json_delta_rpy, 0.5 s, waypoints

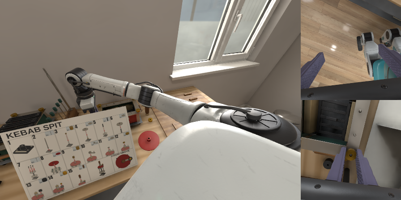R 588 -187 127, 0 0 -100, -88 48 0, 23. L 248 279 365, 0 0 -100, 0 -100 0, 128. Base. Head -52 38. Camera 123 -68 560, 49 -62 -61, -79 -61 0

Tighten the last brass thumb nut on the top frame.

{"right": {"position": {"x": 0.0, "y": 0.0, "z": -1.1}, "rotation": {"roll": 0.0, "pitch": 0.0, "yaw": -1.0}, "grip": 0.26}, "left": {"position": {"x": 0.2, "y": -0.1, "z": 0.0}}}
